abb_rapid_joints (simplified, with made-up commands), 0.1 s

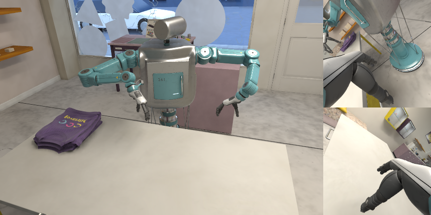R joints 76 61 -71 138 53 -68 47, 426 -162 958, 5 3 -100, 85 52 5, 96, tips 15 -12 123, 21 106 124, 4 106 126. L joints 54 87 -66 110 120 -69 -95, 318 362 863, 0 0 -100, 27 96 0, 96, tips 15 12 123, 21 -106 124, 4 -107 125. Torso joints 277. Base. Camera 1570 -64 1618, -88 1 -48, 3 100 -4
T_ROB_R: MoveAbsJ [75.7,61.5,-71.4,137.8,53.2,-67.8,46.7], v10, fine, tool0;
T_ROB_R: g_MoveTo 96.0;
T_ROB_R: Set_thumb [15.0,-12.3,122.8];
T_ROB_R: Set_index [21.3,105.7,124.2];
T_ROB_R: Set_middle [4.3,106.1,125.5];
T_ROB_L: MoveAbsJ [53.6,87.1,-66.4,110.4,119.7,-69.4,-95.4], v10, fine, tool0;
T_ROB_L: g_MoveTo 96.0;
T_ROB_L: Set_thumb [14.6,12.3,122.7];
T_ROB_L: Set_index [21.2,-105.7,124.2];
T_ROB_L: Set_middle [3.9,-106.7,125.0];
Set_torso [277.2];
Set_base [0.0,0.0,0.0];

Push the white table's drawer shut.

Stop;
